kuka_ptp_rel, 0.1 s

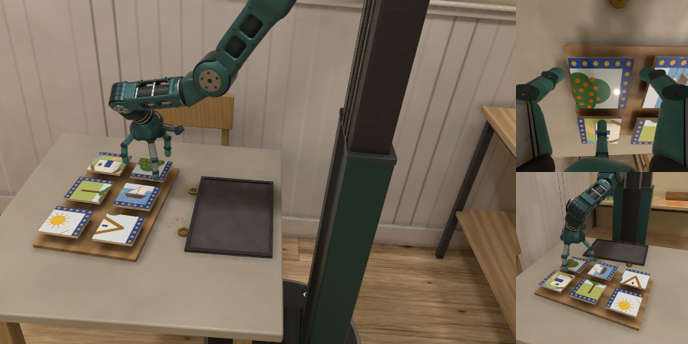R joints 9 24 50 -36 -93 -62, 451 -125 818, 0 0 -100, 54 84 0, 124, tips 0 -70 153, 61 35 153, -61 35 153. Torso joints 816. Base. Camera 112 1017 1599, 2 -83 -56, -100 -7 7

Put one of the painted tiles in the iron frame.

PTP_REL {A1 0.14, A2 0.35, A3 -1.67, A4 -0.01, A5 1.12, A6 0.66}
GRIP(124.2)
